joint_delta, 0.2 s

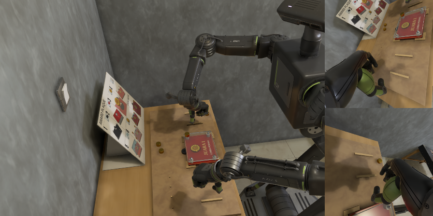R joints 94 19 -114 88 -78 103 11, 426 -154 69, 1 2 -100, -58 -82 -2, 21, tips 17 22 107, 17 72 108, 7 43 74, -10 40 66, -21 39 59. L joints 112 75 -122 110 105 -42 -21, 450 295 130, 0 -2 -100, -69 73 -1, 21, tips 17 -21 107, 17 -72 108, 6 -44 74, -10 -40 67, -22 -39 60. Torso joints 423. Base. Camera 550 970 992, 2 -80 -59, -99 6 -11

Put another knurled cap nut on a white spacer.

R524528470613411485405501t500499500i500500500m500500500r500500500l500500500 L500500500500500501500501t501500500m500500500r500500500l500500500 B500500500
